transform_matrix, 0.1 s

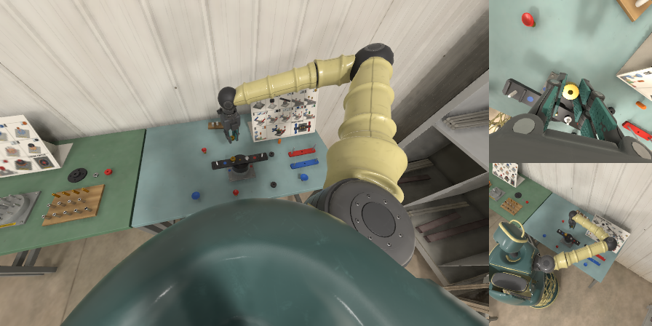R 634 -300 168, 2 0 -100, -8 -100 0, 24. Base. Head -33 57. Camera 109 -39 804, 46 -30 -84, -54 -84 0
matrix: 0.996 -0.082 0.021 0.634 -0.082 -0.997 -0.005 -0.300 0.022 0.003 -1.000 0.168; gripper: 0.024
base: 0.000 0.000 0.000
head: -0.573 0.988

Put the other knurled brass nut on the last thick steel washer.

matrix: 0.974 0.225 0.009 0.579 0.225 -0.974 -0.002 -0.308 0.009 0.004 -1.000 0.171; gripper: 0.000
head: -0.572 0.988
